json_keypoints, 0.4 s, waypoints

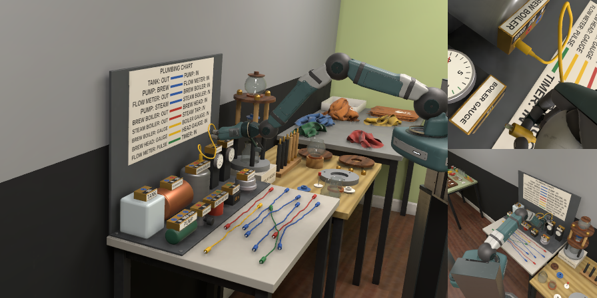R 717 -447 236, 34 -92 -18, 93 35 -3, 0, tips 17 37 105, 18 58 108, 6 45 63. Base. Camera 1184 1619 777, -23 -93 -27, -97 22 6
{"arm": {"points": [675.2, -336.5, 258.7, 707.1, -450.6, 236.8, 725.9, -443.4, 236.2], "thumb": [16.8, 36.6, 104.8], "index": [18.4, 58.1, 107.8], "middle": [6.5, 45.4, 62.8]}, "base": [0.0, 0.0, 0.000]}

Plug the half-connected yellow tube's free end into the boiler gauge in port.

{"arm": {"points": [692.2, -344.5, 251.3, 724.8, -458.2, 228.7, 743.5, -451.0, 228.3], "thumb": [20.0, 55.1, 94.6], "index": [22.0, 39.0, 95.4], "middle": [6.5, 45.5, 62.7]}}
